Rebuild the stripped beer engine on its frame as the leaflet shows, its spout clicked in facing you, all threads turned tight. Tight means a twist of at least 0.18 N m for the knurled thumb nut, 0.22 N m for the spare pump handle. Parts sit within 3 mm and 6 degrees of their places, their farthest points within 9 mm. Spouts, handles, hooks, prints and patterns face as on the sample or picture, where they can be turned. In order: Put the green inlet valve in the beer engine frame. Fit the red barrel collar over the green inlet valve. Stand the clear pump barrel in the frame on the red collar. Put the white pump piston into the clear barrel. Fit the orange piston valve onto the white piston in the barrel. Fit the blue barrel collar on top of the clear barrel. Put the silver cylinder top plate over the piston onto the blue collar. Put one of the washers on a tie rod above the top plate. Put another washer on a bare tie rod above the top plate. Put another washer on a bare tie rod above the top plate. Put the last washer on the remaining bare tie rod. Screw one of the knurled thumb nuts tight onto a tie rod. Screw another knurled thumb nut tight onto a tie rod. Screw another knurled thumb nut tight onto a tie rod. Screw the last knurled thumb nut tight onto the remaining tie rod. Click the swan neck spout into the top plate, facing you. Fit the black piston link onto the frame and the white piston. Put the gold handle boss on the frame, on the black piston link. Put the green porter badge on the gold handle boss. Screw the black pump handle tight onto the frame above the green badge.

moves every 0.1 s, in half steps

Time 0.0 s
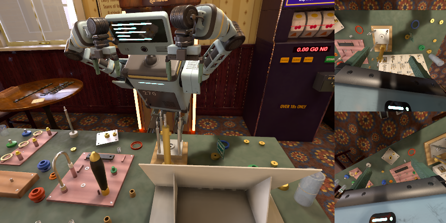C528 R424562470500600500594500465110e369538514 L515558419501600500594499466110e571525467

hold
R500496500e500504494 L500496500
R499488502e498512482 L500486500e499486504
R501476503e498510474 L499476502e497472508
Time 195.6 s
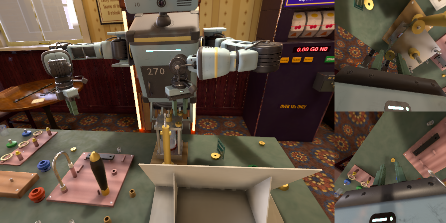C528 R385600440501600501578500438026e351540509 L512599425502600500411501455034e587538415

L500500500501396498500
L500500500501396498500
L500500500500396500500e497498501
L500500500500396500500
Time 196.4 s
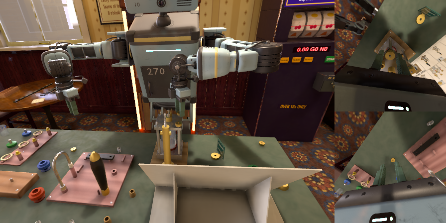C528 R385600440501600501578500438026e351540509 L512598425502600500536499407034e587538416

L500500500500396500500
L500500500500396500500e500500500
L500500500500398500500
L500500500500398500500
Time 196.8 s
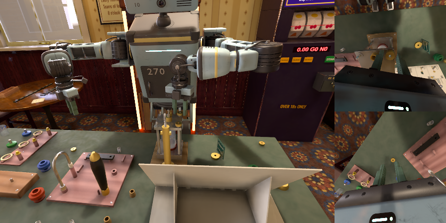C528 R385600440501600501578500438026e351540509 L512598425501600500591499459034e587538415

L500500500500420500500
L500500500500460500500
hold
hold
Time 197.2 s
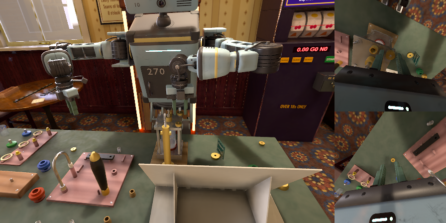C528 R385600440501600501578500438026e351540510 L512598425501600500600499505034e587539415

L500500500500502500465
hold
hold
hold
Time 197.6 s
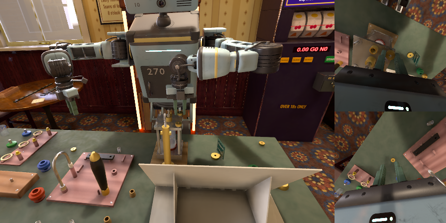C528 R385600440501600501578500438026e351540510 L512598425501600500600499505024e587539415

L500500500500508500500e496492501
L500500500500544500500e496492501
L500500500500584500500
L500500500500602500500
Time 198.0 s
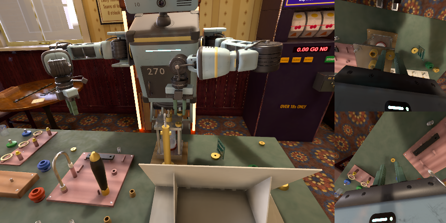C528 R385600440501600501578500438026e351540509 L512598425501600500596499472024e587538416

L500500500500604500500
L500500500500606500500e498496499
L500500500500606500500
L500500500500606500500
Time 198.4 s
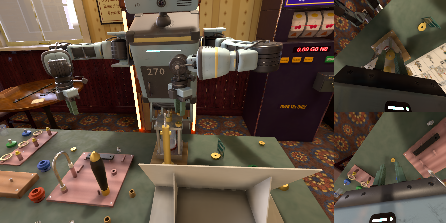C528 R385600440501600501578500438026e351540509 L512598425502600500547499412024e587538415

L500500500500606500500
L500500500500606500500e500494500
L500500500500606500500
L500500500500606500500
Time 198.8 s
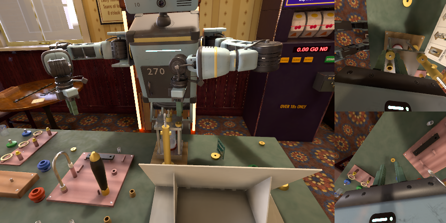C528 R385600440501600501578500438026e351540510 L512598425502600500469500405024e587538415

L501500498500606500500
L501500498500606500500e500496500
L501500498500604500500
L501500498500604500500
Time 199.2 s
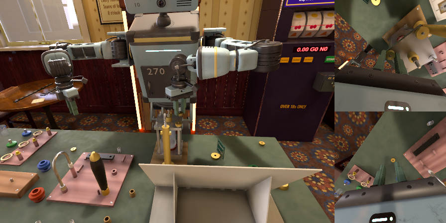C528 R385600441501600501578500438026e351540509 L512598425502600500410502456024e587538415

L501500498500606500500
L501500498500606500500e500494500
L501500498500606500500
L501500498500606500500
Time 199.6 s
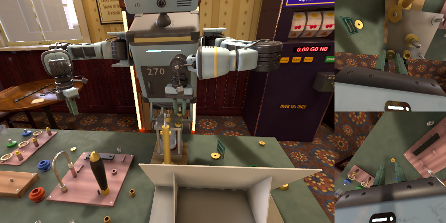C528 R385600440501600501578500438026e351540509 L512598425502600500406502533024e587537415

L499500497500600500500
L499500497500564500500
L500500500500524500500
hold
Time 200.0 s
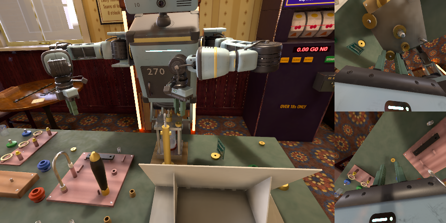C528 R385600440501600501578500438026e351540509 L512598425502600500432502573024e586538415

hold
L502500501500534500500e502492501
L502500501500562500500
L502500501500546500500
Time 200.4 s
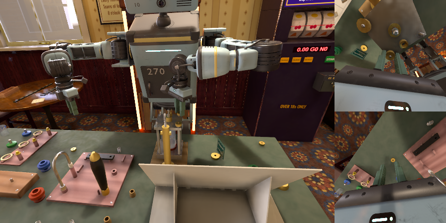C528 R385600440501600501578500438026e351540510 L512598425502600500451501587023e587537415

L500500500500516500500
hold
hold
R497508497500498500516 L500500500500502500511
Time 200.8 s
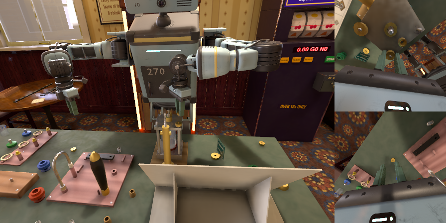C528 R385600440501600501578500438026e351540509 L512598425502600500456501590023e587537415

R494518492500496500500 L500498500
R491532489500492500500 L500490500
R489548483500488500500 L501480498
R484568478500484500500 L506466494500498500500
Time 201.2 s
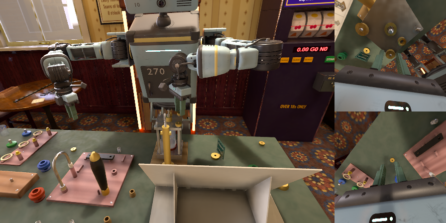C528 R383607438501600501582500442026e351541507 L512596425502600500457501590034e587536416

R481582470500480500500e500500464 L515456488500492500500
R479586468498478499500 L531464479500482500500
R479582469497480501500 L547480467500472500500
R482574477500484500500 L567498459500460500500
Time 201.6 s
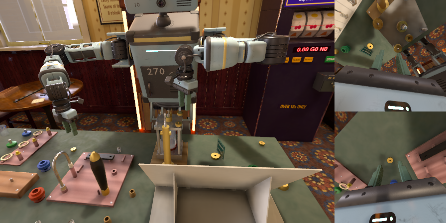C528 R379623432501600501589499454042e352542498 L517589421502600500448501586034e594533419

R486556480500486500500 L581510454500452500500e577504541
R492538487500490500500 L593516456500446500500e582506551
R496522492498494499500 L598516462500444500500e580510557
R497510497 L599516470500444500500e578512563
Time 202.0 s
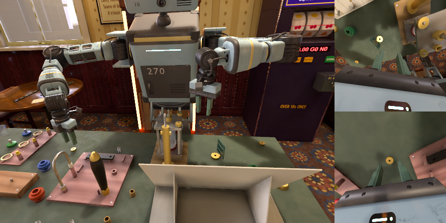C528 R376634428501600500593499463042e353544492 L538592411501600500417501556034e612534430

L601516477500444500500e569512564
L602514486500442500500e568510572
L601516494500442500500
L603514501498444499500
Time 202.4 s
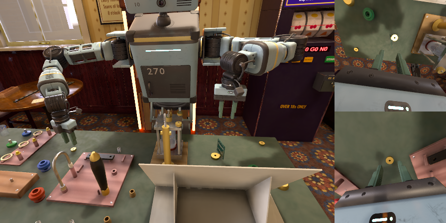C528 R376635428501600500593499463042e353544492 L560595408500600500401500515034e627537445

L604518510501444498500
L601514520501446498500
L599514525501448498500
L584512527500456500500
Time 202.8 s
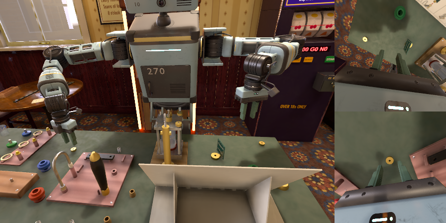C528 R376635428501600500593499463042e353544492 L580598411500600501402501478034e638540465

L564510522500466500500
L543506517500478500500
L524504510500488500500
L511502504501494498500
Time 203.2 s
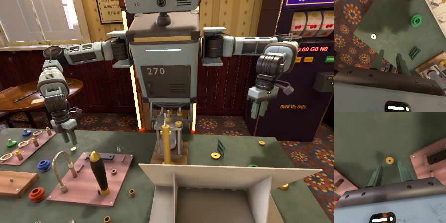C528 R376635428501600500593499463042e353544492 L593600416500600501410500456034e641540476

hold
hold
hold
R500510500
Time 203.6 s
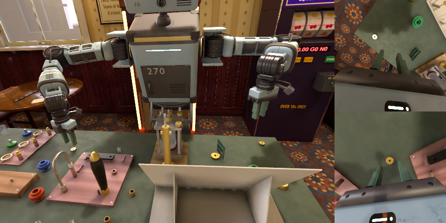C528 R376635428501600500593499463042e353544492 L594600416501600501411501455034e641540476

R500524500
R499538502
R499546502501500503500
R500540500
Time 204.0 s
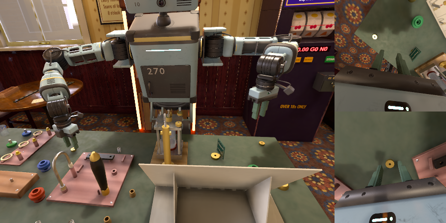C528 R375642428500600501593500463042e354546489 L594600416501600501411501455034e641540476

R500526500
hold
R500502500
R501500498500500500460
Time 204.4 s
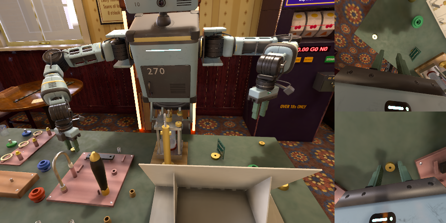C528 R375646428500600501593500463042e354547488 L594600416501600501411501455034e641540476

R501500498500500500460
R500500500501500498468
hold
hold
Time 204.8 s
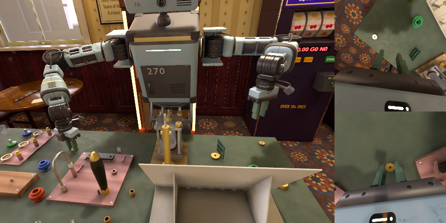C528 R375646428501600501593500463025e354547487 L594600416501600501411501455034e641540476

hold
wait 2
R503488499
R507474498
R518458496499496502500
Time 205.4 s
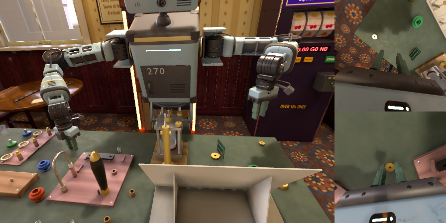C528 R376643428501600501593500463025e354547488 L594600416501600501411501455034e641540476

R536446493499490502500
R565442488500482500500
R591446482500476500500
R605450479500472500500 L500500500
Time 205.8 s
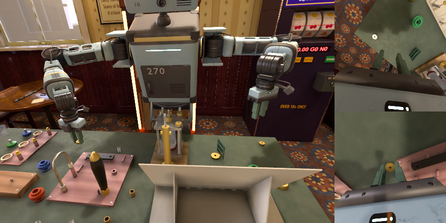C528 R390631425500600500597500475025e354544486 L594600416501600501411501455034e641540476

R607450477500470500500e522482436
R609450478501470498500e529478427
R611450479501470498500
R610450481500470500500
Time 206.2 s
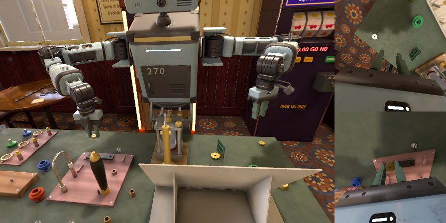C528 R413620421500600501600500498025e361540470 L594600416501600501411501455034e641540476

R609450478500470500500
R609450478501470498500e556478422
R608450480501470498500e564472423
R610450481500470500500e572472425
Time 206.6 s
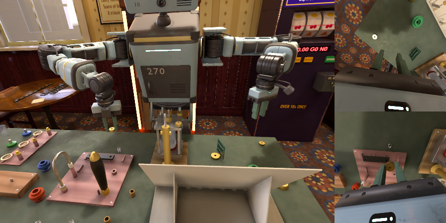C528 R437609416499600501598500521025e373535453 L594600416501600501411501455034e641540476

R610450481500470500500e576476431
R609448478500472500500e581474437
R608452480500472500500e585476442
R606450479500470500500e589476450
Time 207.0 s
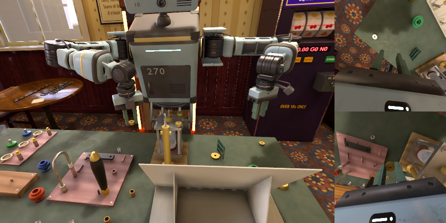C528 R461598411499600501591501542025e391530439 L594600416501600501411501455034e641540476

R604454481501472498500e588480458
R591470482501476498500
R575486485500480500500
R552496490500486500500
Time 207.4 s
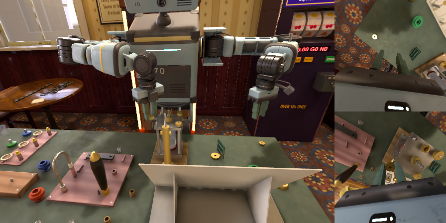C528 R481591408498600501581501558025e409527431 L594600416501600501411501455034e641540476

R532500494498490499500
R513502498
hold
hold
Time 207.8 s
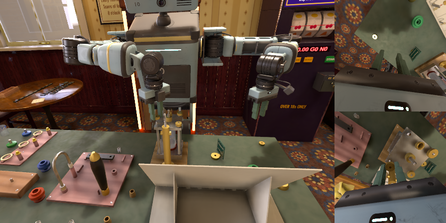C528 R485591407499600500579501562025e413528430 L594600416501600501411501455034e641540476

hold
R498508499
R498516499
R498518499503502499500
